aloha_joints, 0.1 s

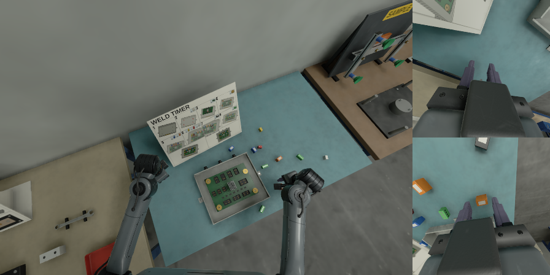R joints -17 -2 13 110 34 -94 21, 300 -365 899, 0 0 -100, -92 -38 0, 49. L joints -16 5 -10 116 8 -100 -44, 330 209 937, 0 0 -100, -73 -68 0, 32. Torso joints 607. Base. Camera 216 2 1714, 36 1 -93, 3 -100 0
[-0.287, 0.079, -0.176, 2.032, 0.137, -1.738, -0.768, 0.34, -0.300, -0.026, 0.224, 1.927, 0.596, -1.641, 0.362, 0.52, 0.607, 0.000, 0.000, 0.000]

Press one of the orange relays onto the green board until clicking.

[-0.286, 0.080, -0.177, 2.032, 0.136, -1.738, -0.767, 0.34, -0.287, -0.060, 0.252, 1.883, 0.574, -1.595, 0.314, 0.37, 0.607, 0.000, 0.000, 0.000]
